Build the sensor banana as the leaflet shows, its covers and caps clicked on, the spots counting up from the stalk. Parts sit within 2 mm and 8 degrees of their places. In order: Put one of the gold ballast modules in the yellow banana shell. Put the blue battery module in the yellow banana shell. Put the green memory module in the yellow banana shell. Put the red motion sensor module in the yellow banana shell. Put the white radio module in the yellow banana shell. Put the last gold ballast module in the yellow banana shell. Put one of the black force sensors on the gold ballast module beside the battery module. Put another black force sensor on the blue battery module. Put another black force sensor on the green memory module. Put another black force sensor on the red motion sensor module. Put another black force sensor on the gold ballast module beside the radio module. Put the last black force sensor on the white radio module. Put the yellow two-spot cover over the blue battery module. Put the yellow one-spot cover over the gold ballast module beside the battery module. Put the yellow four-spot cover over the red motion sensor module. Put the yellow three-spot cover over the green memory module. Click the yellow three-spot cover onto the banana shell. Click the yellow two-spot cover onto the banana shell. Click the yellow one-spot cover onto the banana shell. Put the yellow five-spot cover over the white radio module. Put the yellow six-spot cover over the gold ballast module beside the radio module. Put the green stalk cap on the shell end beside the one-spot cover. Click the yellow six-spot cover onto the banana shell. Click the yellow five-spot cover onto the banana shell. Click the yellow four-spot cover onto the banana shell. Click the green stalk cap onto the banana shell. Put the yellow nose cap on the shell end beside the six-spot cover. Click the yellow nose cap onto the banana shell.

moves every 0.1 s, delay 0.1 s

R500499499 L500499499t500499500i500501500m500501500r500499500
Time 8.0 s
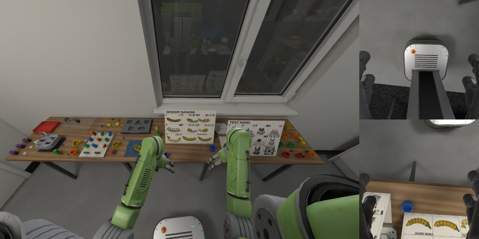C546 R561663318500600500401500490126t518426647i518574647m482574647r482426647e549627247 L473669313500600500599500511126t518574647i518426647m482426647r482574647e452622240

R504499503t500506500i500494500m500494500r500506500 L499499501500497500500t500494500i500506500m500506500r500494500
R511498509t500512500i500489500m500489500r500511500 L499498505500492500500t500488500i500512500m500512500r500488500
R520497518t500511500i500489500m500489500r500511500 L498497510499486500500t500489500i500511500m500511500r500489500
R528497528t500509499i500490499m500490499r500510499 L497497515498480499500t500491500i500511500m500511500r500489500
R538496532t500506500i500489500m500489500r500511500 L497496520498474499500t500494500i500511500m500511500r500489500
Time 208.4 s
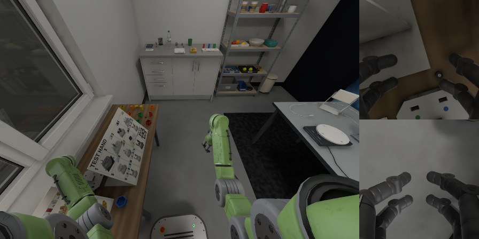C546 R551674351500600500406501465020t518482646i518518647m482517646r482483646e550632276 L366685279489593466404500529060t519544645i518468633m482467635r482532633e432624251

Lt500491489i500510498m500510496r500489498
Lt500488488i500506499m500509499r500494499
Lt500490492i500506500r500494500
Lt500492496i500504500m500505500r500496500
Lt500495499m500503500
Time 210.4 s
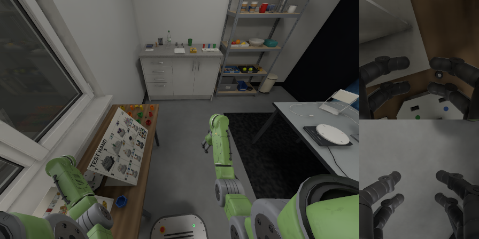C546 R551674351500600500406501465080t518451652i518548652m482547652r482452652e550632276 L366685279489593466404500529023t519519631i518481631m482481631r482519630e432624251

Rt500482495
hold
hold
hold
Rt500508500i500496500m500496500r500504500 L497501499499498500500
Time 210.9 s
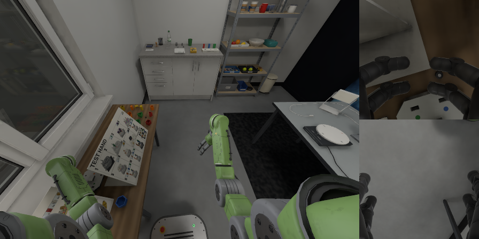C546 R551674351500600500406501465126t518426646i518574647m482573647r482427647e550632276 L366685279489593466404500529023t519519631i518481631m482481631r482519630e432624251

Rt500514500i500490500m500491500r500509500 L494503500497495500500
Rt500512500i500488500m500488500r500512500 L491505501496494501500
Rt500508500i500489500m500489500r500511500 L490508501496494502500
Rt500505500i500489500m500489500r500511500 L490509501496495502500
Rt500504500i500489500m500489500r500511500 L491509501495497501500
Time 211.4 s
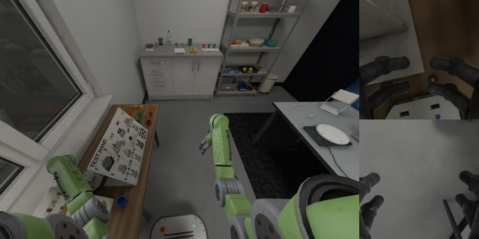C546 R551674351500600500406500465102t518441647i518559647m482559647r482441647e550632276 L362688279492591459402500520023t519519631i518481631m482481631r482519630e425623256

Rt500505500i500489500m500489500r500511500 L493508501496498501500
Rt500506500i500489498m500489499r500511499 L496507500498499501500
Rt500507500i500489494m500489494r500511494 L498504500499500501500
Rt500508500i500488488m500488489r500512489
Rt500509497i500488486m500488485r500512485
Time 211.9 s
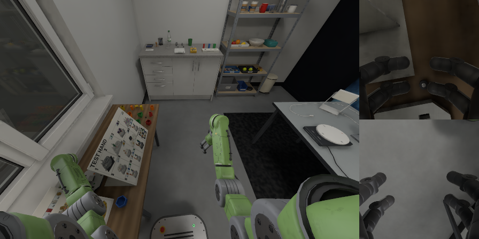C546 R551674351501600500406501465074t518450647i518541643m482541643r482459643e550632276 L359692279492588453402500517023t519519631i518481631m482481631r482519630e422624259

Rt500509493i500489490m500489489r500511489
Rt500509490i500489495m500490494r500510494 L501499499
Rt500510488i500490499m500490499r500510499
Rt500510491i500495500m500495500r500505500
Rt500509494i500495500m500495500r500505500
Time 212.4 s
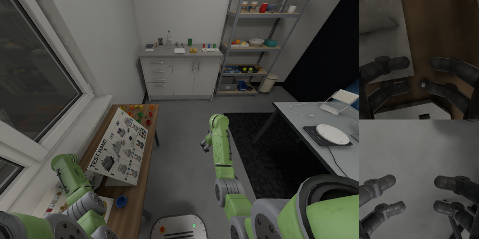C546 R551674351500600500406501465040t518467634i518523631m482524631r482476631e550632276 L359692279492588454402500518023t519519631i518481631m482481631r482519630e422624259

Rt500509498i500496500m500496500r500504500
Rt500508499
Rt500505500
Rt500504500
Rt500499500i500498499m500498499r500502499 L500500499500501500500
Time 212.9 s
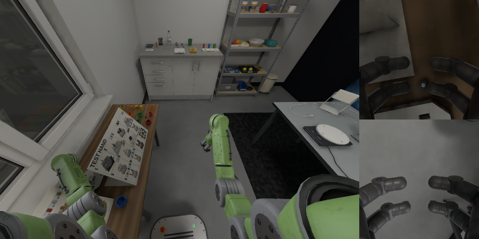C546 R551674351500600500406501465024t518479631i518519631m482519631r482481631e550632276 L359692279492588454402500518023t519519631i518481631m482481631r482519630e422624259

Rt500499500i500500499m500499500r500501500 L497503500499502500500
Rt500501500i500501500m500501500r500499500 L495506501498502500500
Rm500501500r500499500 L497508501498502501500
Rt500502500 L499508500
hold
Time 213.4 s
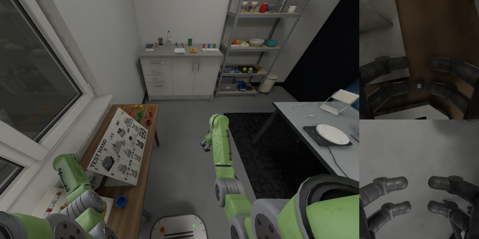C546 R551674351501600500406501465023t518480631i518519630m482519630r482481630e550632276 L357695280490587452402500521023t519519631i518481631m482481631r482519630e421624261

L501500499500500500500
L501500499
Lt500496500i500504500m500503500r500497500
Lt500495500i500505500m500505500r500495500
Lt500495500i500505500
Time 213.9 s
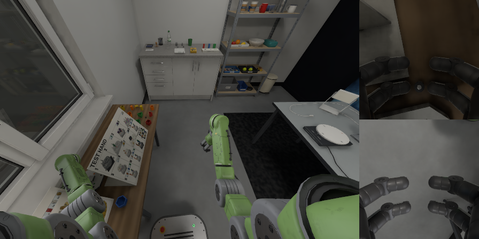C546 R551674351500600500406501465023t518481631i518519630m482519630r482481630e550632276 L357695280490587451402500521019t519517631i518482631m482482630r482518630e421624261

Lt500497500i500505500m500505500r500496500
Lt500497500i500505500m500504500r500496500
Lt500497500i500505500m500504501r500496501
Lt500497500i500505500m500499500r500501500
Lt500496500i500505500r500501500
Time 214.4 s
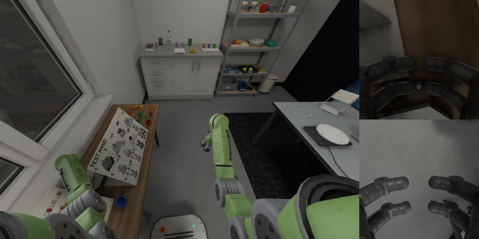C546 R551674351500600500406500465023t518481631i518519630m482519630r482481630e550632276 L357695280490587452402500521006t519512631i518490631m482487631r482513631e421624261

Lt500496500i500505500
Lt500496500i500504500
Lt500496500
Lt500500499i500502499m500502500r500498500
Lt500500498i500504497m500503499r500497499
Lt500499498i500505497m500504499r500496499
Li500504498
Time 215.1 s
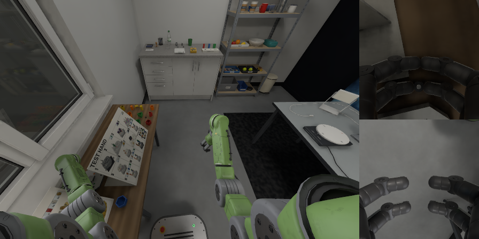C546 R551674351500600500406501465023t518481631i518519630m482519630r482481630e550632276 L357696280490587452402500521000t519508630i518495630m482487630r482513630e421624261

hold
hold
hold
L503495498501500500500
L505491497502500499500
L507488497503500499500
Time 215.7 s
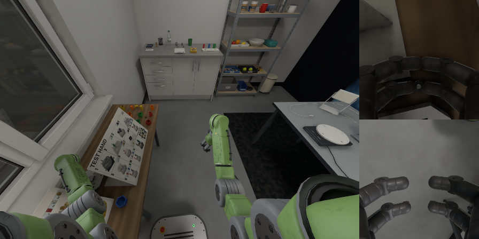C546 R551674351501600500406501465023t518481631i518519630m482519630r482481630e550632276 L358694279490588453402500521000t519508630i518495630m482487630r482513630e422624259

L507487497504500500500
L507487498504501499500
L506487499504501499500
L505488500503501499500i500503498
L504491500502501499500
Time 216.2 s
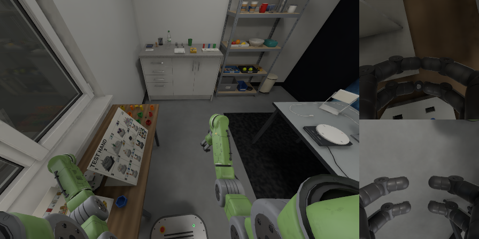C546 R551674351500600500406501465023t518481631i518519630m482519630r482481630e550632276 L361687279490591460403500522000t519508630i518495630m482487630r482513630e426624255

L502495500
hold
Li500502499
hold
R502499498 L501498499501501500500t500499499
R508497496 L502493501503502499500
